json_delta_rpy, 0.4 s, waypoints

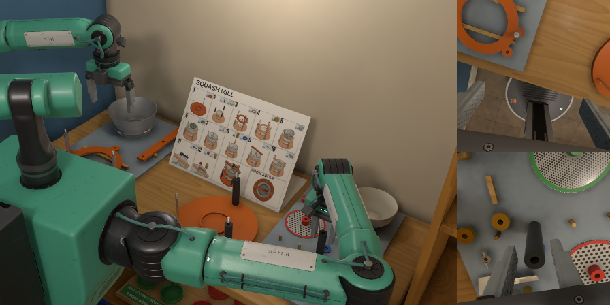R 485 -496 98, 0 0 -100, 15 99 0, 39. L 482 136 328, 0 0 -100, 0 -100 0, 110. Base. Camera -575 -683 1108, 74 33 -58, 42 -91 3

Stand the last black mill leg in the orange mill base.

{"right": {"position": {"x": 0.4, "y": 0.4, "z": -4.9}, "rotation": {"roll": 0.0, "pitch": -0.1, "yaw": 0.0}}, "left": {"position": {"x": 0.0, "y": 0.1, "z": -0.2}, "rotation": {"roll": -0.1, "pitch": 0.0, "yaw": 0.0}}}
